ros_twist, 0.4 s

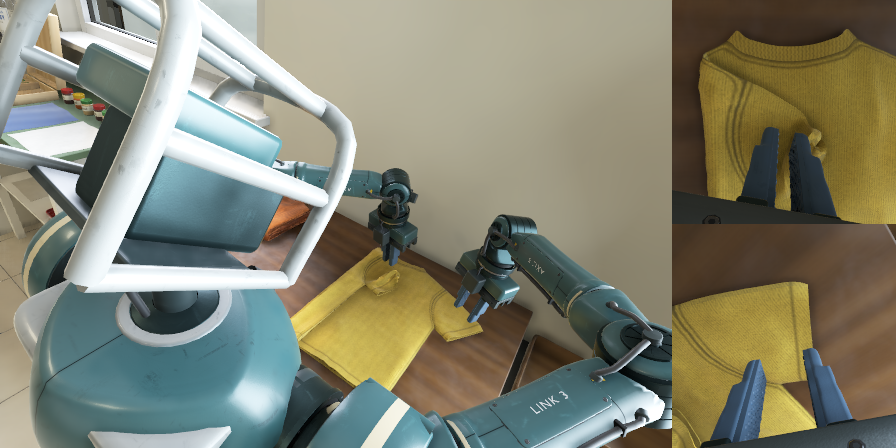R 542 -190 63, 1 8 -100, -43 -90 -8, 31. L 579 18 56, 18 -6 -98, -23 -97 2, 11. Base. Camera -99 -248 614, 70 45 -56, 60 -79 12

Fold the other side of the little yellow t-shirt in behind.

right_twist: {linear: {x: 0.025, y: -0.004, z: -0.057}, angular: {x: -0.17, y: 0.04, z: -0.21}}
right_gripper: {position: 0.031}
left_twist: {linear: {x: 0.003, y: 0.007, z: -0.057}, angular: {x: -0.02, y: 0.05, z: -0.11}}
left_gripper: {position: 0.008}
cmd_vel: {linear: {x: 0.000, y: 0.000}, angular: {z: 0.000}}
